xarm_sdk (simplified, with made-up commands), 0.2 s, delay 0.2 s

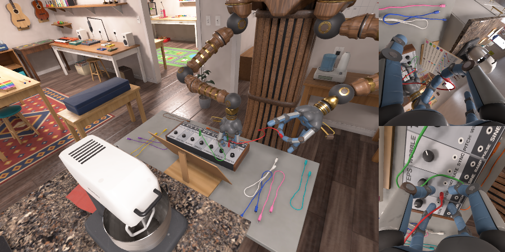R 530 -53 92, 0 -4 -100, -89 46 -2, 52, tips 0 -36 179, 36 0 179, 0 36 179, -36 0 179. L 611 229 302, 63 -53 -57, 64 76 0, 3, tips 0 12 163, 116 0 177, 0 -11 163, -115 0 177. Base. Camera 1343 325 879, -62 -51 -59, -58 81 -9
right.set_servo_cartesian([530.1, -52.7, 92.3, -179.0, -2.0, -117.4])
right.set_gripper_position(226)
right.move_thumb(0.0, -35.6, 178.7)
right.move_index(35.5, -0.1, 178.8)
right.move_middle(-0.5, 35.9, 179.1)
right.move_ring(-36.2, 0.0, 179.0)
left.set_servo_cartesian([610.8, 228.7, 301.6, 179.9, 54.9, 139.7])
left.set_gripper_position(14)
left.move_thumb(0.0, 11.7, 162.9)
left.move_index(115.7, 0.0, 177.3)
left.move_middle(0.2, -11.1, 163.1)
left.move_ring(-115.3, 0.0, 177.1)
base.move(0.0, 0.0, 0.0)

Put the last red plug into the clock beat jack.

right.set_servo_cartesian([532.1, -49.3, 175.1, -181.3, -1.3, -120.8])
right.set_gripper_position(225)
right.move_thumb(0.0, -36.3, 178.7)
right.move_index(35.0, 0.3, 178.6)
right.move_middle(-0.4, 36.6, 179.2)
right.move_ring(-36.6, -0.3, 179.0)
left.set_servo_cartesian([610.7, 228.8, 301.6, 179.9, 54.9, 139.7])
left.set_gripper_position(0)
left.move_thumb(0.0, -11.4, 140.8)
left.move_index(116.4, 0.0, 176.5)
left.move_middle(-0.5, 23.8, 123.2)
left.move_ring(-114.9, 0.0, 177.3)
base.move(-0.1, 0.0, 0.0)
